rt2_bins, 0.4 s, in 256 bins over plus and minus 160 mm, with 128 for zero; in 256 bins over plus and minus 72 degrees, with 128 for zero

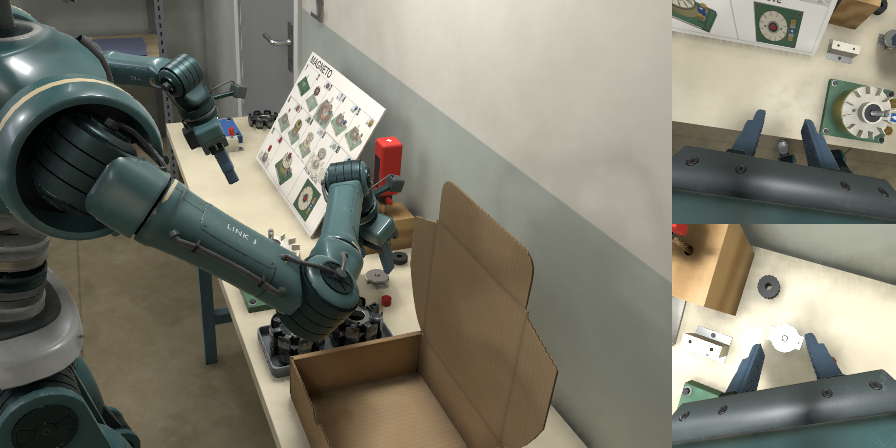R 552 -124 53, 40 11 -91, 26 -97 0, 53. L 412 165 149, 35 -11 -93, -31 -95 0, 47. Base. Camera -123 -945 720, 51 71 -49, 82 -57 3

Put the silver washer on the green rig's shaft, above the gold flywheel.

0 128 128 128 128 128 128 132 130 137 130 128 128 132 145 128 128 128
